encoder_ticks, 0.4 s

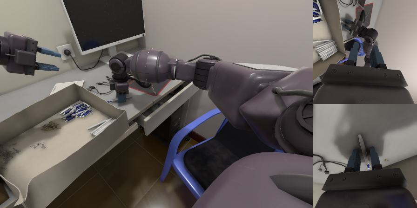R joints 81 60 -45 79 76 -82 144, 801 -291 15, 5 13 -99, -93 38 0, 28. L joints 106 37 -50 74 -79 54 -122, 822 -104 254, 11 -84 -53, 9 -52 85, 33. Torso joints 98. Camera 298 -57 443, 55 -51 -67, -68 -73 0
2965,2729,1530,2945,2907,1116,3688,28,3250,2465,1478,2890,1152,2660,656,33,98

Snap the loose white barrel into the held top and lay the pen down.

2973,2737,1537,2957,2914,1100,3695,28,3250,2466,1478,2890,1152,2660,657,33,98
